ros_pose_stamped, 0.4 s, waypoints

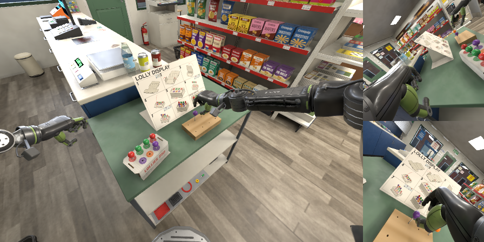R 626 -66 928, 27 27 -92, 69 61 38, 20, tips 15 22 124, 15 71 126, 6 43 74, -10 40 66, -21 39 59. L 458 417 927, 33 -17 -93, -83 42 -37, 28, tips 16 -17 107, 16 -77 108, 6 -44 74, -10 -41 66, -22 -39 59. Base. Camera 103 4 1383, 69 2 -72, 2 -100 0
right_pose: {position: {x: 0.6262, y: -0.0664, z: 0.9280}, orientation: {x: 0.402, y: 0.895, z: 0.182, w: 0.068}}
right_gripper: {position: 0.0202}
right_thumb: {thumb_x: 0.0145, thumb_y: 0.0221, thumb_z: 0.1245}
right_index: {index_x: 0.0151, index_y: 0.0713, index_z: 0.1256}
right_middle: {middle_x: 0.0061, middle_y: 0.0433, middle_z: 0.0738}
right_ring: {ring_x: -0.0099, ring_y: 0.0399, ring_z: 0.0657}
right_little: {little_x: -0.0211, little_y: 0.0395, little_z: 0.0593}
left_pose: {position: {x: 0.4576, y: 0.4170, z: 0.9269}, orientation: {x: -0.515, y: 0.836, z: -0.162, w: 0.099}}
left_gripper: {position: 0.0281}
left_thumb: {thumb_x: 0.0157, thumb_y: -0.0170, thumb_z: 0.1068}
left_index: {index_x: 0.0160, index_y: -0.0767, index_z: 0.1079}
left_middle: {middle_x: 0.0062, middle_y: -0.0435, middle_z: 0.0744}
left_ring: {ring_x: -0.0099, ring_y: -0.0406, ring_z: 0.0661}
left_little: {little_x: -0.0218, little_y: -0.0393, little_z: 0.0591}
base: {forward: 0.0000, left: 0.0000, turn_left: 0.000}

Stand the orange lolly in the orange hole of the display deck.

right_pose: {position: {x: 0.7034, y: -0.1441, z: 0.9204}, orientation: {x: 0.449, y: 0.875, z: 0.165, w: 0.081}}
right_gripper: {position: 0.0201}
right_thumb: {thumb_x: 0.0147, thumb_y: 0.0217, thumb_z: 0.1245}
right_index: {index_x: 0.0149, index_y: 0.0707, index_z: 0.1256}
right_middle: {middle_x: 0.0057, middle_y: 0.0437, middle_z: 0.0737}
right_ring: {ring_x: -0.0099, ring_y: 0.0399, ring_z: 0.0659}
right_little: {little_x: -0.0209, little_y: 0.0395, little_z: 0.0593}
left_pose: {position: {x: 0.4576, y: 0.4168, z: 0.9269}, orientation: {x: -0.515, y: 0.836, z: -0.162, w: 0.099}}
left_gripper: {position: 0.0282}
left_thumb: {thumb_x: 0.0151, thumb_y: -0.0174, thumb_z: 0.1068}
left_index: {index_x: 0.0163, index_y: -0.0762, index_z: 0.1074}
left_middle: {middle_x: 0.0062, middle_y: -0.0435, middle_z: 0.0745}
left_ring: {ring_x: -0.0100, ring_y: -0.0411, ring_z: 0.0655}
left_little: {little_x: -0.0216, little_y: -0.0395, little_z: 0.0593}
